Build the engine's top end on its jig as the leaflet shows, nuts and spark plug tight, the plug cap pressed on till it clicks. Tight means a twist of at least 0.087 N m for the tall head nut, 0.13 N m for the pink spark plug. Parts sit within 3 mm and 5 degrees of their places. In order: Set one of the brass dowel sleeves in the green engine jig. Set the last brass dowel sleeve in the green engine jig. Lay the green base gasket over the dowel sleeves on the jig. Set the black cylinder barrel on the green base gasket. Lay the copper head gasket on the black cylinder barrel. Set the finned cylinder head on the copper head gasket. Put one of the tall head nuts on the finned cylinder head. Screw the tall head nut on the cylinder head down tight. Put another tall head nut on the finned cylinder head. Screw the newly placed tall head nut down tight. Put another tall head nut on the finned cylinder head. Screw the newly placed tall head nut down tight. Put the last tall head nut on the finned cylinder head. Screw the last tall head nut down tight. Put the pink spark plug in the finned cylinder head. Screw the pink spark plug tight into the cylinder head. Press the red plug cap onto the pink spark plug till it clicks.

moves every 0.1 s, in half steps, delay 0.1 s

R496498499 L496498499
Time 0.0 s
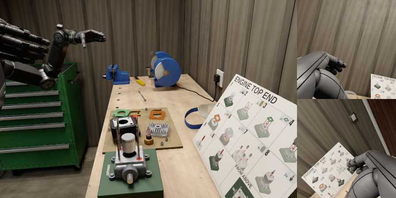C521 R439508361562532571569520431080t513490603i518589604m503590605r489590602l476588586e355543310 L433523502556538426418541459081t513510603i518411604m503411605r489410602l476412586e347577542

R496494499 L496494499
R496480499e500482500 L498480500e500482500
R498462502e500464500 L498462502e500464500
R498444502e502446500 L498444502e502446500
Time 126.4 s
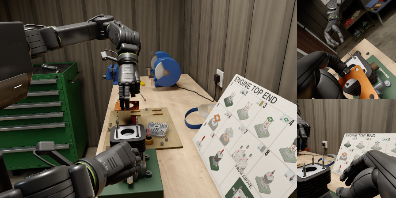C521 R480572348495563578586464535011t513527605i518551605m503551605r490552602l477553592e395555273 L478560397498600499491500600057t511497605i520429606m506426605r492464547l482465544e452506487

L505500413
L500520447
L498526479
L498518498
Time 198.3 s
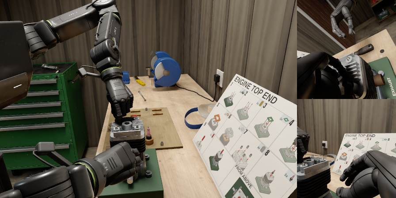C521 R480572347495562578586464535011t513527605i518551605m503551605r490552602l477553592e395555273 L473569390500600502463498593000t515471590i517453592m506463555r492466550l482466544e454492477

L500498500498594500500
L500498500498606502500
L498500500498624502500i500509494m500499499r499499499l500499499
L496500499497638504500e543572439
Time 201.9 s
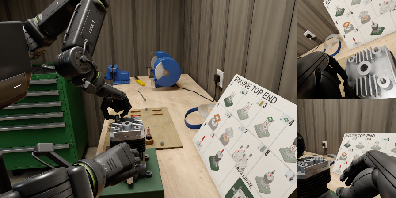C521 R480572347495562578586464535011t513527605i518551605m503551605r490552602l477553592e395555273 L473569391500600499418500443007t514474590i515447592m505464562r492466555l482468550e456476435

hold
L498498502500502500500t500496500i500506500
L498498502500504500500
L499498504500506500500i501506499
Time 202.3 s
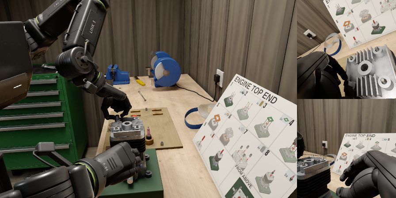C521 R480572347495562578586464535011t513527605i518551605m503551605r490552602l477553592e395555273 L473569391500600500417500444003t514473591i515450592m505464562r492466555l482468550e456476435

L499500504500508500500t501502500i501506499
L499500504500508500500t501497498i501505497
L498500502500512500500t502485491i503513491m500500498r500500498l500499499
L498498502500536500500t503476484i505519483m500500497l501500498
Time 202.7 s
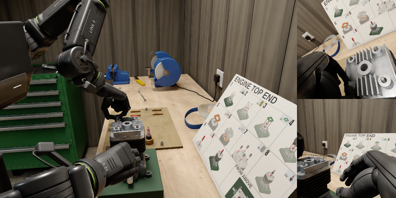C521 R480572347495563578586464535011t513527605i518551605m503551605r490552602l477553592e395555273 L473569391500600500415500447001t515473590i516454592m505464562r492466555l482468550e456476436

L500498502500568500500t503475483i505521482r500500498l501500498e495488544
L500498500498604500500t504474482i506523481m500500497r500500498l501500498
L500498500500626500500i506523480r500500498l500500498e507528626
L500500498500640500500t504474481m500500497r500500498l500500498e517574671
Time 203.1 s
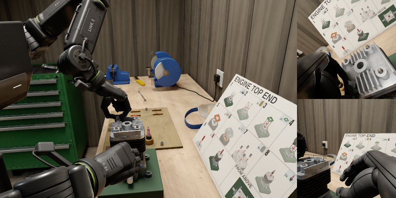C521 R480572347495562578586463535011t513527605i518551605m503551605r490552602l477553592e395555273 L473569391500600500401500485000t514471591i515453592m506463559r492466552l483467547e455476446

L500500498500644500500r500500498l500500498e512608686
L498500498498642500500e494600662
L498502500498638500500i506524479m500500497r500500498l500499498e483582625
L496502499498626500500e481542576
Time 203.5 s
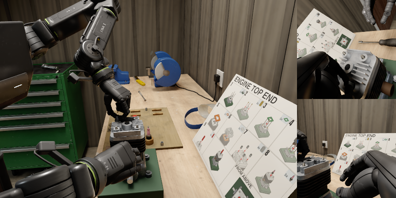C521 R480572348495563578587464535011t513527605i518551605m503551605r490552602l477553592e395555273 L473569390499600501421499561000t515471591i515453592m506463556r492466550l482467545e456491473

L496500499498612500500
L496500499496598499500m500499499r500499499l500499499e497516514
L496500497496578499500
L496500499496560499500
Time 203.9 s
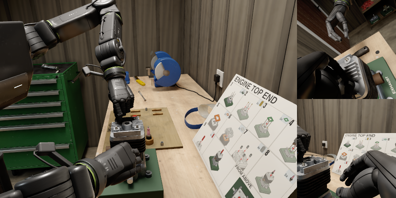C521 R480573347495562578587464535011t513527605i518551605m503551605r490552602l477553592e395555273 L473569390500600501474499597000t515470591i515453592m506463553r492465548l482466543e454494478

L496500499498544500500
L496500499498538502500i506524478m500500499r499499499l500499500
L496500499500534502500
L496500499500534502500
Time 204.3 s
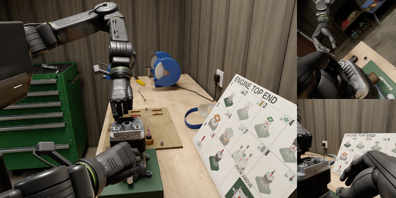C521 R480572348495563578586464535011t513527605i518551605m503551605r490552602l477553592e395555273 L473569390500600500501500600000t515470591i515453593m506462553r491465547l482465543e456501480

L496500499500524500500
hold
hold
hold
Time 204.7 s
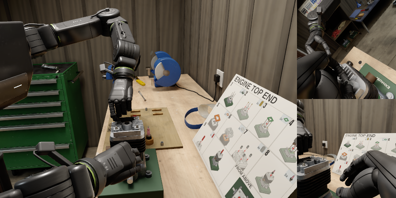C521 R480572348495563578586464535011t513527605i518551605m503551605r490552602l477553592e395555273 L473569389500600500514500599000t515470591i515453593m506463552r491464547l482465543e456503480

hold
L496500501500526500500
L494500501500552500500
L494500499500574500500e525538466
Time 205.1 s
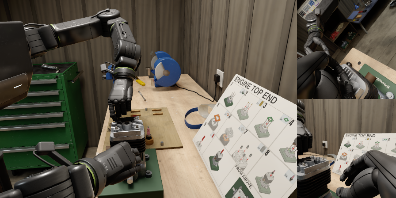C521 R480572347495563578586464535011t513527605i518551605m503551605r490552602l477553592e395555273 L473569389500600500525500597000t515470591i515453593m506463552r491464547l482465543e457506479

L494500499500576500500
L494500501500556500500
hold
L496500501500512500500
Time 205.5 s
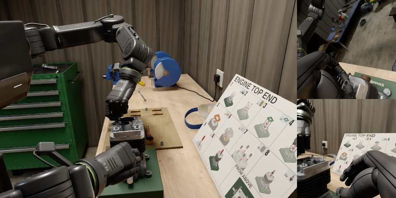C521 R480572347495563578587464535011t513527605i518551605m503551605r490552602l477553592e395555273 L473569389500600500557500582000t515470591i515453593m506463552r491464547l482465543e461510474

hold
hold
hold
hold
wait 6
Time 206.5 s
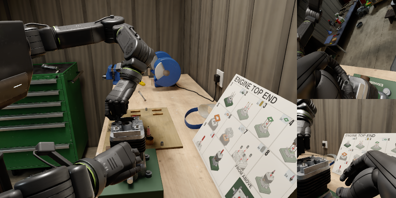C521 R480572347495563578586464535011t513527605i518551605m503551605r490552602l477553592e395555273 L473569389500600499558501581000t515470591i515453593m506463552r491464547l482465543e461510474

hold
L494500501500524500500
L494500501500552498500e516506462
L494500501500572498500
L493500503500576500500e523500437
L493500503502556500500
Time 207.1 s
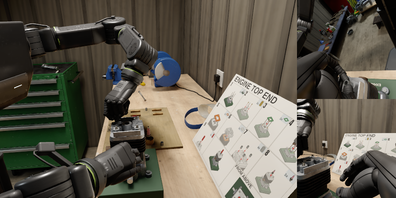C521 R480573347495563578587464535011t513527605i518551605m503551605r490552602l477553592e395555273 L473569389500600499578500562000t515470591i515453593m506463552r491464547l482465543e464511467

hold
hold
hold
hold
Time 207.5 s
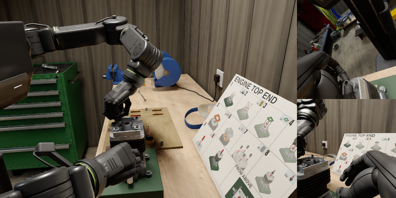C521 R480572347495562578586464535011t513527605i518551605m503551605r490552602l477553592e395555273 L473569389500600500589500546000t515470591i515453593m506463552r491464547l482465543e465511463

hold
L495498503500500500500
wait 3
Lt502484489i504517488
Lt500497499i500503499
Lt500501500i500499500
Lt500501500i500498500
L498500502t500502500i500497500
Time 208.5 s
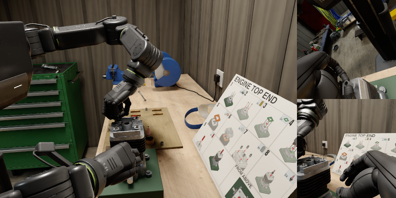C521 R480572347495563578586464535011t513527605i518551605m503551605r490552602l477553592e395555273 L472569389499600500589501546003t515473592i515452593m506463552r491464547l482465543e465511463

Li500497500
Lt500504499i499494499m500501503r500500501l500501502
Li499496499m500501505r501503503
Lt500501499m500500505r500502505l501502504
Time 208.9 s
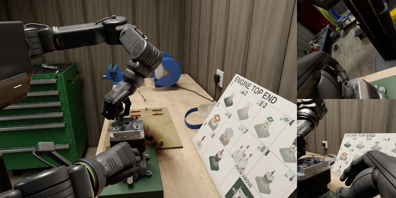C521 R480572347495563578586464535011t513527605i518551605m503551605r490552602l477553592e395555273 L472569389500600500589500546008t515475591i515447592m506463554r491465548l481465544e465511463

Lt500499500m500500505r500501503l500501503
Lm500500505r500500502l500500503
Lt500499500r500500502l500500502
hold
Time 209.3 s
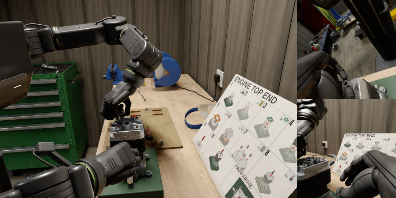C521 R480572347495563578586464535011t513527605i518551605m503551605r490552602l477553592e395555273 L472569389500600500589500546008t514475591i515446592m506464561r492467552l481466548e465511463

Lr500500502
Lr500500502l501500501
hold
Lm500500501
Ll500501501
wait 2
L498500502500498500500t500499500i500501500
L496500501500494500500
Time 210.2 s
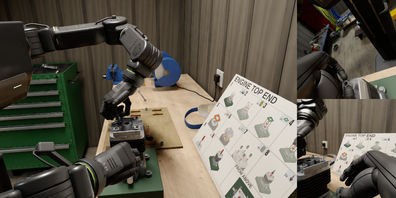C521 R480572347495563578586464535011t513527605i518551605m503551605r490552602l477553592e395555273 L472569389500600500588500547007t514475590i515446592m506464562r492467555l482468550e465511463

L496500501500486500500
L498500502500472498500
L500500500500436498500e483490545
L500500502500400498500
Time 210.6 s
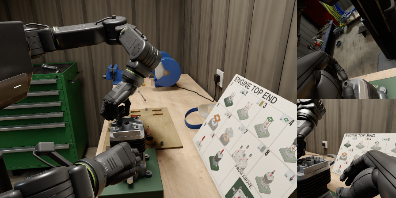C521 R480572347495562578586464535011t513527605i518551605m503551605r490552602l477553592e395555273 L472569389500600501580499560007t514474590i515447592m506464562r492467555l482468550e464510467

L502498502498370500500e460458580
L501496504498362500500
L501496504496376499500
L500496502496394499500e469410510
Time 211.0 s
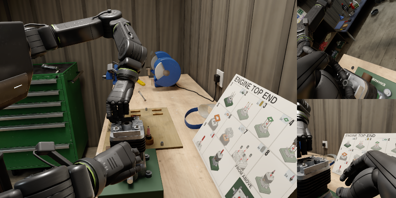C521 R480572348495563578586464535011t513527605i518551605m503551605r490552602l477553592e395555273 L473570389501600502519498598006t514474590i515447592m506464562r492467555l482468550e457502477

L498496500496410499500
L496496501498416502500e482420476
L493498503500418502500e493476496
L495498503498416502500
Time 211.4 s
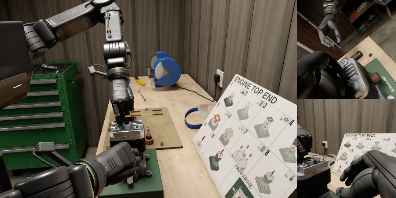C521 R480572347495562578586464535011t513527605i518551605m503551605r490552602l477553592e395555273 L473569390499600501469499595006t514474590i515447592m506464562r492467555l482468550e454489476

L499498504498410500500
L503498505498392498500
L502496502498384498500
L500496500499410496500e527514455
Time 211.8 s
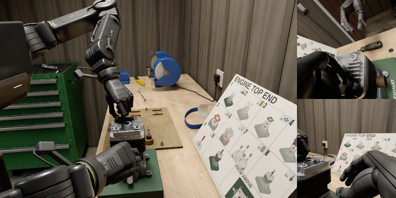C521 R480572348495563578586464535011t513527605i518551605m503551605r490552602l477553592e395555273 L473570390499600500423499563006t514474590i515447592m506464562r492467555l482468550e457495475

hold
L498498502500482498500
hold
L499500504
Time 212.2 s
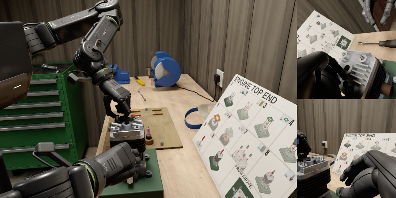C521 R480572347495562578586464535011t513527605i518551605m503551605r490552602l477553592e395555273 L473569390500600500411500545006t514474590i515447592m506464562r492467555l482468550e459496471

Lt500501500i500501500
L500500502500502500500t500497500i501505500
L500500502500504500500t500496500i501505500
L500500502500506500500i501505500
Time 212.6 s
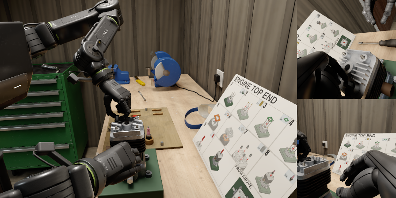C521 R480572347495563578586464535011t513527605i518551605m503551605r490552602l477553592e395555273 L473569390500600500411500546003t514473591i515451592m506464562r492467555l482468550e459496471

L500500502500506500500t500502500i500505500
L500500502500508500500
L500500502500508500500t501490495i502510494m500500499r500499499l500499499
L498500502500524500500t503479487i504517486m500500497r500500498l501500498
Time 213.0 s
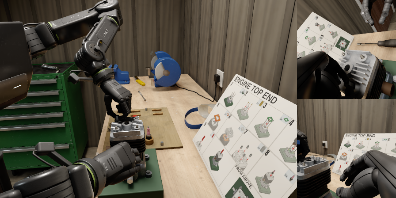C521 R480572347495562578586464535011t513527605i518551605m503551605r490552602l477553592e395555273 L474569390500600500413500549001t515473590i516455592m506464562r492466555l482467550e458496472

L498498500500552500500t504474482i505520481r500500497l501500498e484494527
L496498499500580500500m500500497l501500498
L496500499500598500500t504473482i505522480m500500497r500500498l501500498e477470524
L496500499500604500500r500500498l500500498
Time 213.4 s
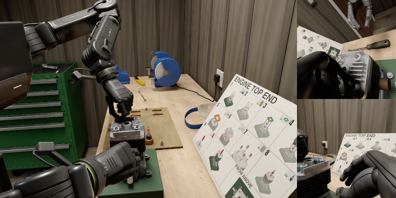C521 R480572348495563578586464535011t513527605i518551605m503551605r490552602l477553592e395555273 L473569390500600501437499578000t515471590i515453592m506463558r492467552l483467547e455494477

L498498500498586500500m500500497r500500498l500500498e490472498
L498498498496562499500e497498504
L498498498496544499500t504475481i506524479m500500497r500500498l500499498e505532515
L498498500498536500500e507544516
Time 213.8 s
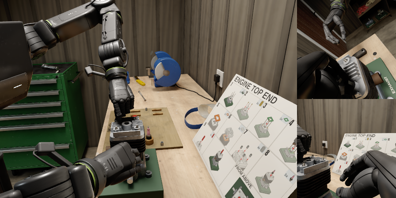C521 R480572348495563578586464535011t513527605i518551605m503551605r490552602l477553592e395555273 L473569390500600500474500597000t515471591i515453592m506463555r492467550l482467545e454492477

L498498500500536500500
L498500500500532500500i506524478m500499499r500499499l500499499
L496500499500524500500
hold
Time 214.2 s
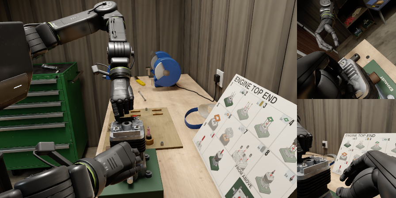C521 R480572348495563578586464535011t513527605i518551605m503551605r490552602l477553592e395555273 L474569390500600500492500600001t516471591i515453593m506463553r492466548l482466544e455498480

hold
Lr500499499l500499499
hold
hold
L496500499502542498500
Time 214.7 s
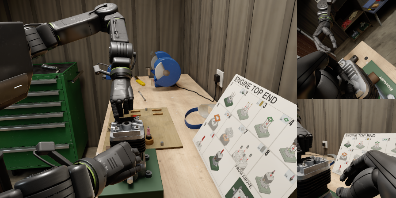C521 R480572348495563578586464535011t513527605i518551605m503551605r490552602l477553592e395555273 L474569390500600499494500600001t516471591i515453593m506462553r492465547l482464543e455499480

L496500499500576498500m500500499r499499499
L494500499500576500500
L494500499498548502500
hold
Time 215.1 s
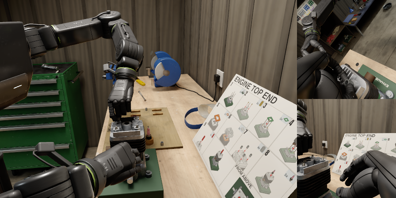C521 R480572347495563578587464535011t513527605i518551605m503551605r490552602l477553592e395555273 L474569389500600500529500596001t518471591i515453593m506462552r491464547l481464543e458507478

L494500501
hold
hold
L496498501500500500500
Lt500475481i507525477
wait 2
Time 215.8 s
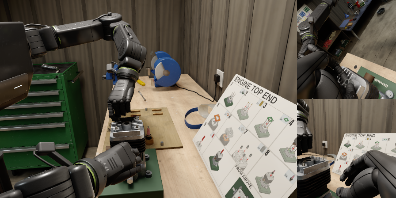C521 R480572348495563578586464535011t513527605i518551605m503551605r490552602l477553592e395555273 L474569389500600499531501595001t518471591i515453593m506462552r491464547l481464543e458508478

L498498502500500500500
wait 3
Lt500476482i506524478
Lt499487493i503514491
Lt500501500i500501500
Li500499500
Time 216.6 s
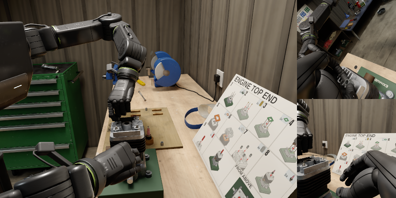C521 R480572347495563578586464535011t513527605i518551605m503551605r490552602l477553592e395555273 L474569389500600499531501595001t517471591i515453593m506462552r491464547l481464543e458508478

Lt500502500i500498500
Lt500502499i500498499
Lt500503499i500497499
Lt498504500i499494499m500501504r500500501l500500502
Lt498501500i500496499m500502506r500502505l501502504
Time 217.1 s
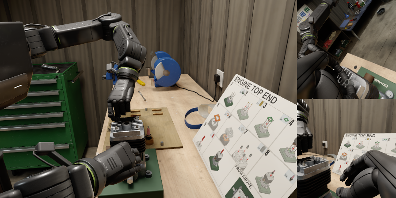C521 R480572348495563578586464535011t513527605i518551605m503551605r490552602l477553592e395555273 L474569389500600499531501595007t518475590i515449592m506463552r491464547l481464543e458508478

Lt498500500m500502506r500501504l501502505
Lm499500505r500501505l500501503
Lt499499500i500501500m499499504r500500504
Lr500501504l500500501
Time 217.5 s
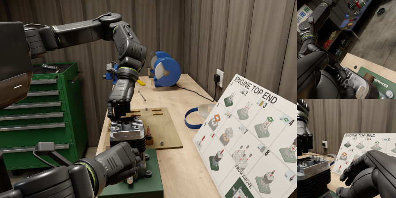C521 R480572348495563578586464535011t513527605i518551605m503551605r490552602l477553592e395555273 L474569389500600499531501595008t515476591i515446592m505464560r491466552l482466547e458508478

Lr500500502l500500501
hold
Lm500500501l501500501
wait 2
L496474501502500498500l500501501
